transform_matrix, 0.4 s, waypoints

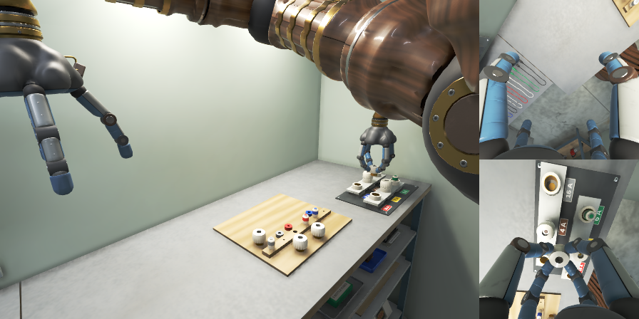R 504 -620 118, 0 0 -100, -80 59 0, 36, tips 0 -28 178, 29 0 177, 0 28 177, -27 0 177. L 578 453 392, 0 0 -100, 0 -100 0, 195, tips 0 110 179, 110 0 179, 0 -110 179, -110 0 179. Base. Camera 95 468 501, 74 -61 -30, -65 -76 -5
right matrix: -0.594 -0.804 -0.001 0.504 -0.804 0.594 0.005 -0.620 -0.003 0.004 -1.000 0.118; gripper: 0.036; thumb: 0.000 -0.028 0.178; index: 0.029 0.000 0.177; middle: 0.000 0.028 0.177; ring: -0.027 0.000 0.177
left matrix: 1.000 -0.001 -0.003 0.578 -0.001 -1.000 0.001 0.453 -0.003 -0.001 -1.000 0.392; gripper: 0.195; thumb: 0.000 0.110 0.179; index: 0.110 0.000 0.179; middle: 0.000 -0.110 0.179; ring: -0.110 0.000 0.179
base: 0.000 0.000 0.000

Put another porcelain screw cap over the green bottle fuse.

right matrix: -0.415 -0.910 -0.003 0.458 -0.910 0.415 0.003 -0.688 -0.001 0.004 -1.000 0.118; gripper: 0.021; thumb: 0.000 -0.018 0.173; index: 0.013 0.000 0.170; middle: 0.000 0.013 0.170; ring: -0.012 0.000 0.170
left matrix: 1.000 -0.001 -0.002 0.577 -0.001 -1.000 0.001 0.452 -0.002 -0.001 -1.000 0.392
